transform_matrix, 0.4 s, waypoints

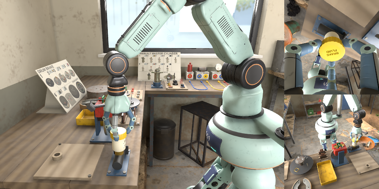R 467 106 130, 0 0 -100, -12 -99 0, 52, tips 0 -33 146, 30 18 146, -30 17 146. Base. Camera 420 731 486, -6 -95 -32, -100 6 0
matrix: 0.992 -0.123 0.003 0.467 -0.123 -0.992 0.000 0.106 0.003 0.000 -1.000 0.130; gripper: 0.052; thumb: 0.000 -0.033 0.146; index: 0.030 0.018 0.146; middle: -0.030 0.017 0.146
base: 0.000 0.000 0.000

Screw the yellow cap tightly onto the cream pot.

matrix: 0.609 -0.793 0.002 0.467 -0.793 -0.609 -0.002 0.106 0.003 -0.001 -1.000 0.130; gripper: 0.038; thumb: 0.000 -0.022 0.142; index: 0.013 0.009 0.140; middle: -0.013 0.008 0.140
